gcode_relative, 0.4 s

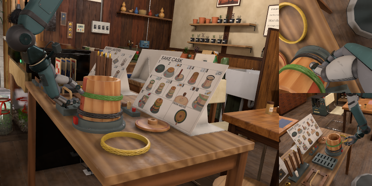R 376 164 140, 80 55 -25, -15 -22 -96, 13, tips 47 49 117, 21 77 125, 4 77 126. Base. Camera 360 -691 323, 26 94 -20, 96 -25 9

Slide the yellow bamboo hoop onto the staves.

G91 G1 X-1.1 Y-0.6 Z0.2 A-0.2 B-0.1 C-0.2 S18.6
M100 (thumb) -7.7 0.0 2.1
M100 (index) 0.0 7.9 0.0
M100 (middle) 0.0 7.8 -0.1
